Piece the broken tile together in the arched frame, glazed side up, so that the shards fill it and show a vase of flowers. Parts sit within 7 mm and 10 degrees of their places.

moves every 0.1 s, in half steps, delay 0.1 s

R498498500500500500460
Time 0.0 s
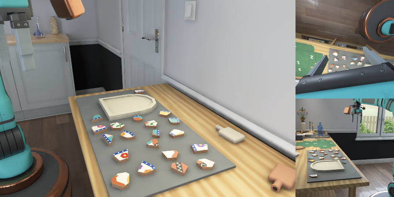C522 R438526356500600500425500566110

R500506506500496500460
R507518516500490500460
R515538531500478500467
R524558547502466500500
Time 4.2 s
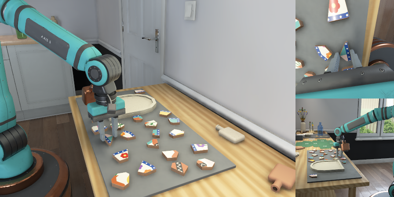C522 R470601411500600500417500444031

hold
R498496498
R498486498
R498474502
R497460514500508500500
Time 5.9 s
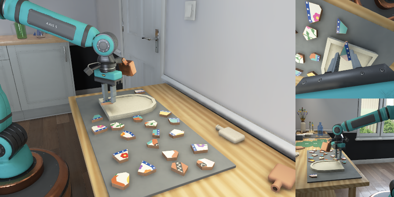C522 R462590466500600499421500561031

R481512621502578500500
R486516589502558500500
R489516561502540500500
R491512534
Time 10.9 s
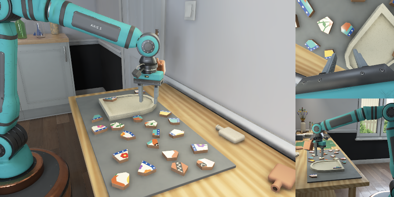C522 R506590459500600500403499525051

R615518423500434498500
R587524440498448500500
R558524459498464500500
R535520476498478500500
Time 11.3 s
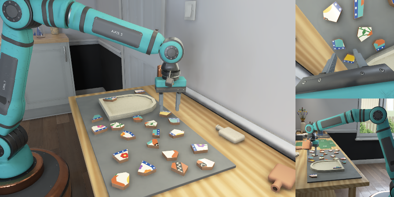C522 R525594446499600501401500488051

R515510487500490498500
R506504496
R500498498
hold
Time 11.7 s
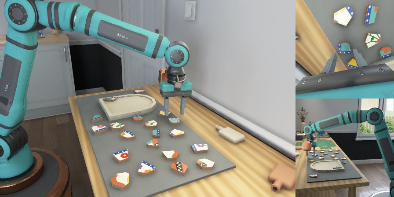C522 R528596444500600500402500481051

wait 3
R498508502500502500500
R498520502500506500500
R498526502
R498524502
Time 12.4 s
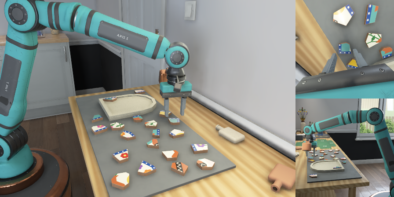C522 R528597444500600500402500482051

R498516500
R498510500
R498506500
R498502500500500500486
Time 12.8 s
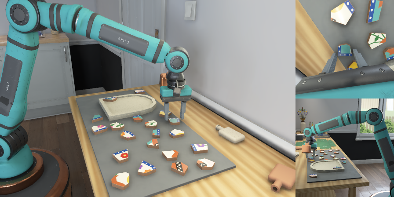C522 R528601444500600500401500484051

hold
hold
hold
R498496500
R498486500
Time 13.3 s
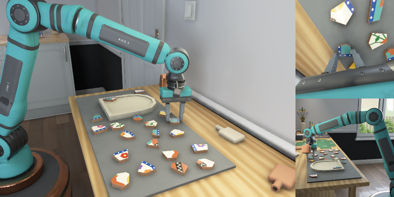C522 R528602444500600500401500484042

R496474500500502500500
R490458500500508500500
R482450503500518500500
R470448503500536500500
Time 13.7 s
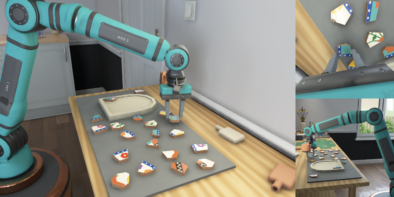C522 R528598445499600500401499486042

R456452506500554500500
R440464509500576500500
R428476511500590500500
R421486513500600500500
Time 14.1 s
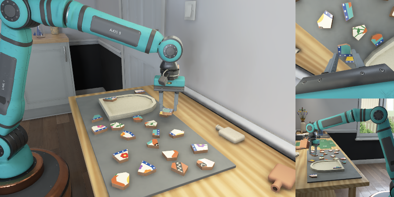C522 R521591446499600500402499519042

R419492514500602500500
R417496514500604500500
R417496514500604500500
R417496514498606500500
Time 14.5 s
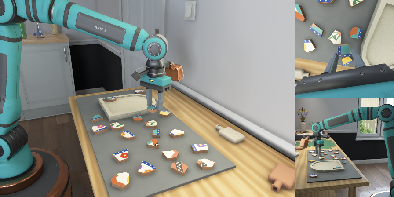C522 R507590448500600501429499571042

R419496514498606500500
R419496514500606500500
R417496514500604500500
R417496514500604500500
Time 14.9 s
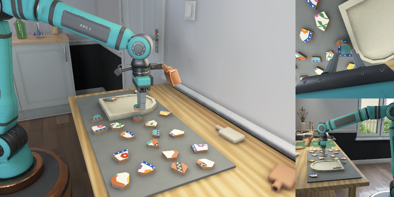C522 R494590450500600500483500598042

R417498514500604500500
R419500514500606500500
R421502513500604502500
R428508511500592502500
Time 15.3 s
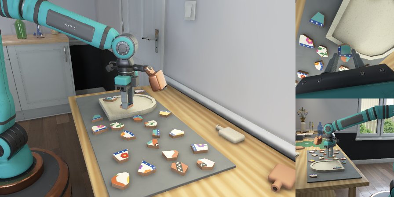C522 R481590453500600501542499591042

R440512509500576502500
R456514506500554500500
R470514505500536500500
R482510503500520500500
